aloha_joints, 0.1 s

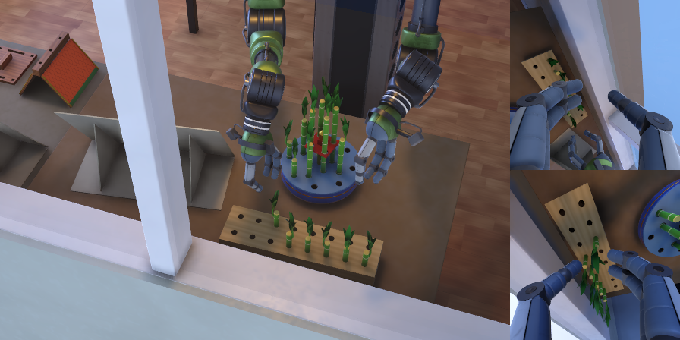R joints -22 27 87 -14 -75 -145, 650 9 226, 3 17 -98, -98 18 0, 34, tips 0 -26 145, 12 25 147, -12 25 147. L joints 10 20 115 27 -67 153, 683 257 388, 54 -7 -84, 78 -33 53, 34, tips 0 26 145, 12 -24 146, -12 -25 147. Torso joints 682. Base. Camera 1700 464 1602, -59 -27 -76, -39 92 -2
[0.173, 0.345, 2.013, 0.474, -1.171, 2.667, 0.27, 0.000, 0.026, 0.145, 0.012, -0.024, 0.146, -0.012, -0.025, 0.147, -0.392, 0.464, 1.517, -0.245, -1.302, -2.525, 0.27, 0.000, -0.026, 0.145, 0.012, 0.025, 0.147, -0.012, 0.025, 0.147, 0.682, 0.000, 0.000, 0.000]

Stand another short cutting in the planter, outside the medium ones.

[0.173, 0.346, 2.013, 0.474, -1.171, 2.667, 0.27, 0.000, 0.026, 0.145, 0.012, -0.025, 0.146, -0.012, -0.025, 0.146, -0.391, 0.442, 1.474, -0.249, -1.238, -2.510, 0.27, 0.000, -0.026, 0.145, 0.012, 0.025, 0.147, -0.012, 0.025, 0.147, 0.682, 0.000, 0.000, 0.000]
